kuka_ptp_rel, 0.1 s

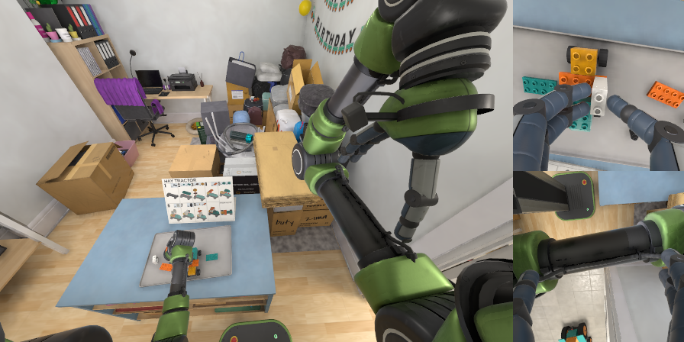R joints -5 79 127 -3 115 2, 276 -199 1592, 0 0 -100, 100 0 0, 126, tips 0 -75 146, 12 74 147, -12 74 147. L joints 7 -3 93 -37 -88 -91, 436 323 884, 1 -5 -100, -9 99 -5, 17, tips 0 18 145, 12 -16 146, -12 -16 147. Torso joints 785. Base. Camera 116 -6 1794, 71 -6 -70, -8 -100 0

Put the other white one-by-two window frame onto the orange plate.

L: PTP_REL {A1 0.77, A2 0.31, A3 1.53, A4 0.02, A5 -1.36, A6 -1.34}
L: GRIP(19.0)
